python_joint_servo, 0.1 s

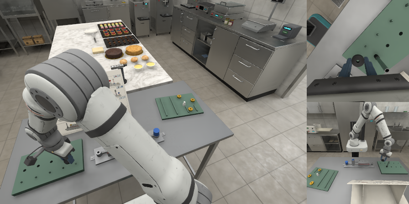R joints -44 32 108 1 39 86, 425 360 82, 0 1 -100, 67 74 1, 34. Torso joints 578. Base. Camera 1 119 715, 68 -27 -68, -37 -93 0
arm.servo_j([-0.776, 0.564, 1.883, 0.011, 0.688, 1.500])
arm.gripper.move(0.034)
torso.move(0.578)
base.move(0.000, 0.000, 0.000)

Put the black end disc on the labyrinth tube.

arm.servo_j([-0.692, 0.477, 1.996, -0.006, 0.668, 1.299])
arm.gripper.move(0.026)
